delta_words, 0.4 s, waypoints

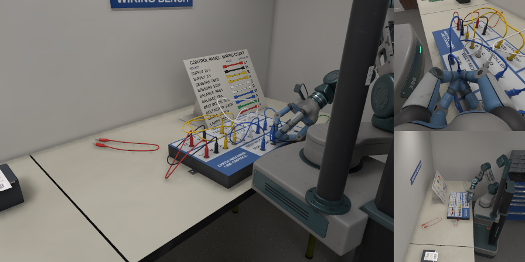R 274 420 914, -75 59 -28, 15 57 81, 3, tips 0 -13 156, 14 0 156, 0 9 155, -9 0 154. Base. Camera 1317, 0 41 91, 100 0 0

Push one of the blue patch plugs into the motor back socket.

R right 3 down 9 away 2 tipaway 2 tipright 4 close 3t500520487i469500477m500473480r526500480 B500500500
